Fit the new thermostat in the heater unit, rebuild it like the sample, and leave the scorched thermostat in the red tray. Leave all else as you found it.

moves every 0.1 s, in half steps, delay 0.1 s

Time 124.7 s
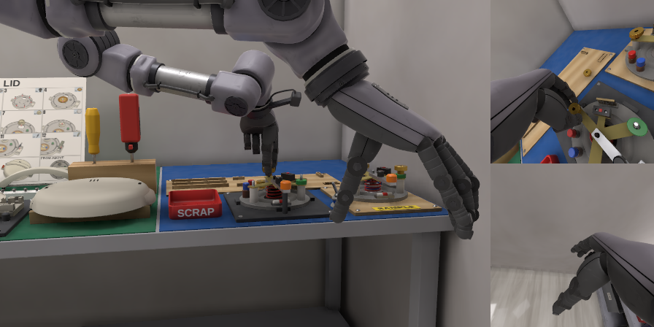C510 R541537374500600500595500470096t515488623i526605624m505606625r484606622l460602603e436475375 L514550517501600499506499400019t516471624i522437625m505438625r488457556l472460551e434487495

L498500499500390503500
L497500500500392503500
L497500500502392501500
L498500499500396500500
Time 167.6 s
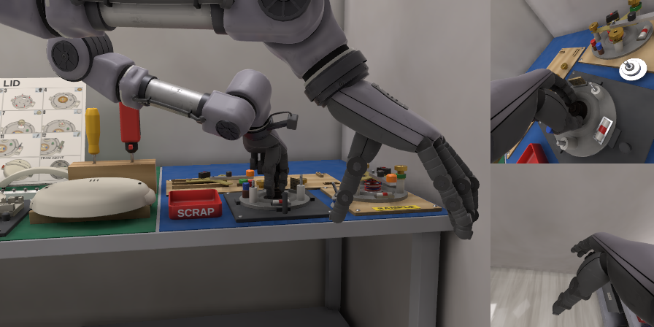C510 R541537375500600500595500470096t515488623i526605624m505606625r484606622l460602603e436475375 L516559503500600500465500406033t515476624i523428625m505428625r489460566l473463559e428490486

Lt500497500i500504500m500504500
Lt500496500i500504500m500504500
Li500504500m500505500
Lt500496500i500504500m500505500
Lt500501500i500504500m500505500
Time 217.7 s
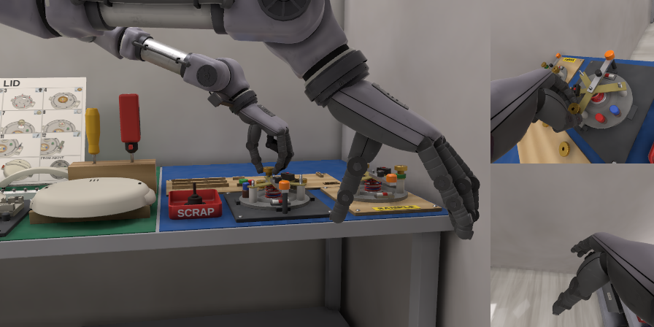C510 R541537374500600500595500470096t515488623i526605624m505606625r484606622l460602603e436475375 L514550517500600500412500547019t516471624i522437625m505438625r488457556l472459550e423465536

L498500503500584503500
L498500503499592502500
L499500504499596502500
L500500503499604502500
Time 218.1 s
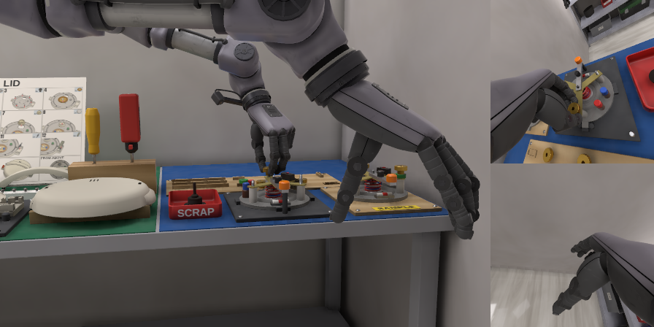C510 R541537374500600500595500470096t515488623i526605624m505606625r484606622l460602603e436475375 L514550517500600501458499591019t516471624i522436625m505438625r488457556l472459550e438465533

L499500502499608502500
L499500502500608503500
L499500502500610503500
L500498500502608504500
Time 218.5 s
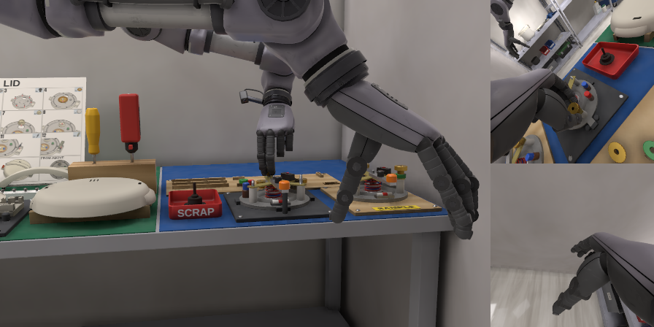C510 R541537375500600500595500470096t515488623i526605624m505606625r484606622l460602603e436475375 L514550517501600500536500593019t515471624i522437625m505438625r488457556l472459550e459469516

L498498499503608502500
L498498499503608502500
L498498499502582504500
L500498497502538504500
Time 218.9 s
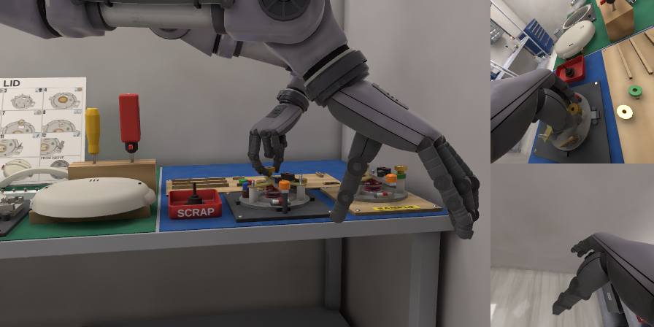C510 R541537375500600500595500470096t515488623i526605624m505606625r484606622l460602603e436475375 L514550517501600500591499541019t515472624i522437625m505438625r488457556l472459550e470470500

hold
hold
Li500503500
L500500500500498500500t500494499i500501500m500504499
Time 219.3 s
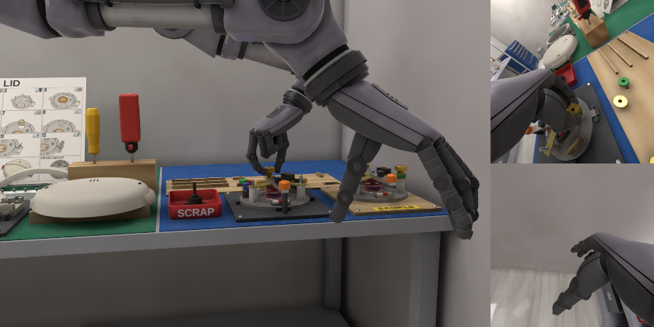C510 R541537375500600500595500470096t515488623i526605624m505606625r484606622l460602603e436475375 L514550517500600500594500533019t515472624i522438625m505439625r488457556l472459550e470470499

L500500500500496500500t500501500i500500499m500499500
L498500499500488500500i500500499
L500500500500474500500i500499500
L500500500500442500500t500500499m500499500
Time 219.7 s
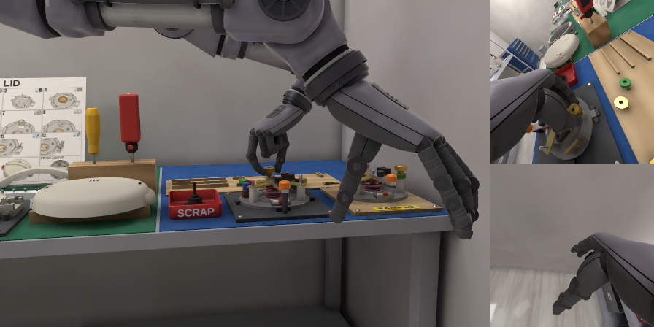C510 R541537375500600500595500470096t515488623i526605624m505606625r484606622l460602603e436475375 L514550517500600500592500539022t515474625i522437624m505437625r488457556l472459550e470469501

L500500500498410499500t500501500i500498500m500498500
L498500503498396499500t500503500i500497500m500497500
L499500502498394499500t500502500
L500500500498392499500t500501500
